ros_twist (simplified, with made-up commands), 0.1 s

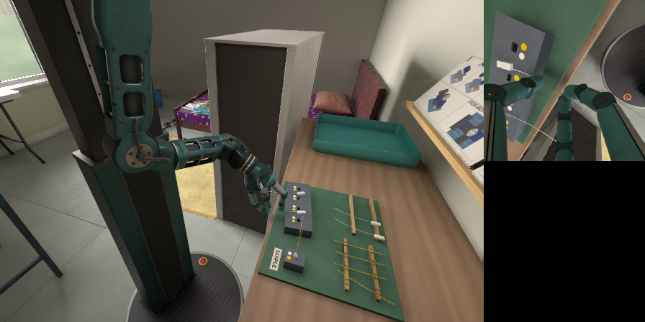R 261 208 49, 34 9 -93, -91 -23 -35, 22, tips 0 -39 152, 8 4 153, -8 4 153. Base. Camera 485 -271 572, -47 68 -55, 82 58 2

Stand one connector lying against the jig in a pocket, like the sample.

twist: {linear: {x: 0.000, y: 0.001, z: 0.059}, angular: {x: 0.00, y: 0.00, z: 0.00}}
gripper: {position: 0.015}
thumb: {thumb_x: 0.000, thumb_y: 0.016, thumb_z: 0.000}
index: {index_x: 0.030, index_y: 0.024, index_z: -0.007}
middle: {middle_x: -0.030, middle_y: 0.024, middle_z: -0.007}
cmd_vel: {linear: {x: 0.000, y: 0.000}, angular: {z: 0.00}}
